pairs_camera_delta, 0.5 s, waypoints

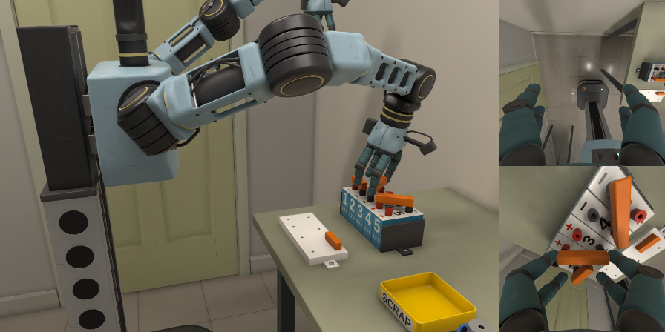R 262 29 868, -18 86 47, -61 27 -74, 65, tips 19 -39 131, 19 43 130, -19 30 130, -19 -30 130. L 189 -340 1141, 2 94 34, 26 32 -91, 112, tips 19 66 131, 19 -66 131, -19 -66 131, -19 66 131. Base. Camera 434, -2 -94 -34

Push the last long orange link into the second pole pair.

R: position x=-1 y=+12 z=+5 rotation rx=+0.1 ry=-0.4 rz=+0.3 grip=-16 thumb thumb_x=+0 thumb_y=+16 thumb_z=-2 index index_x=+0 index_y=-26 index_z=-3 middle middle_x=+0 middle_y=-13 middle_z=-3 ring ring_x=+0 ring_y=+13 ring_z=-3 | L: position x=+2 y=+1 z=+0 | base forward=+0 left=+0 turn_left=+0.0
